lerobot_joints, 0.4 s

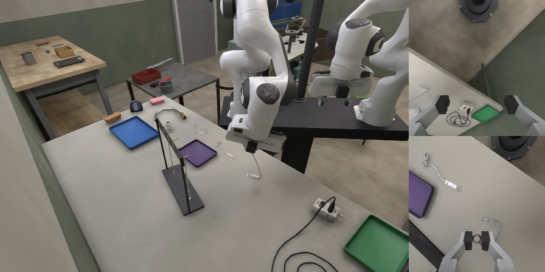R joints -1 15 7 121 -9 60 20, 574 -324 116, -26 -13 -96, 12 98 -17, 13. L joints 43 -2 3 127 0 55 46, 420 -15 235, 0 0 -100, 0 100 0, 80. Camera 1284 -354 696, -79 -16 -59, -15 99 -6
{"right_j1.pos": -0.6, "right_j2.pos": 15.0, "right_j3.pos": 6.6, "right_j4.pos": 120.9, "right_j5.pos": -8.8, "right_j6.pos": 60.4, "right_j7.pos": 19.7, "right_grip.pos": 16, "left_j1.pos": 42.8, "left_j2.pos": -2.4, "left_j3.pos": 3.3, "left_j4.pos": 127.1, "left_j5.pos": 0.2, "left_j6.pos": 55.4, "left_j7.pos": 46.0, "left_grip.pos": 100}

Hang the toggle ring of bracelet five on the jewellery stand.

{"right_j1.pos": 0.6, "right_j2.pos": 0.6, "right_j3.pos": 3.6, "right_j4.pos": 128.0, "right_j5.pos": -19.6, "right_j6.pos": 57.1, "right_j7.pos": 39.3, "right_grip.pos": 11, "left_j1.pos": 42.8, "left_j2.pos": -2.4, "left_j3.pos": 3.3, "left_j4.pos": 127.1, "left_j5.pos": 0.2, "left_j6.pos": 55.3, "left_j7.pos": 46.1, "left_grip.pos": 100}
